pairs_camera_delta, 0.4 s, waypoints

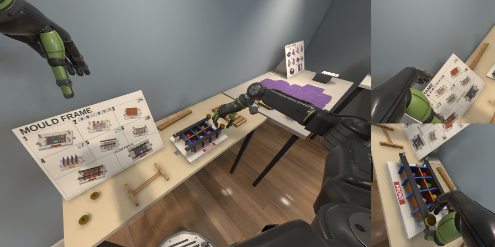R 190 8 672, 0 74 67, -97 -16 18, 38, tips 15 20 125, 23 73 126, 6 74 125, -10 41 66, -21 39 59. L -245 -98 293, 0 74 68, 29 65 -71, 96, tips 15 12 123, 21 -106 124, 4 -106 125, -13 -107 122, -28 -104 102. Base. Camera 550, 0 -74 -68

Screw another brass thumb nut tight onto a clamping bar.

R: position x=-2 y=+0 z=+0 rotation rx=-0.2 ry=-15.2 rz=-13.4 grip=+1 thumb thumb_x=+0 thumb_y=+0 thumb_z=+0 index index_x=+0 index_y=+0 index_z=+0 middle middle_x=+0 middle_y=+0 middle_z=+0 ring ring_x=+0 ring_y=+0 ring_z=-1 little little_x=+1 little_y=+0 little_z=+0 | L: position x=-1 y=+0 z=+0 rotation rx=+0.0 ry=+0.0 rz=+0.0 | base forward=+0 left=+0 turn_left=+0.0
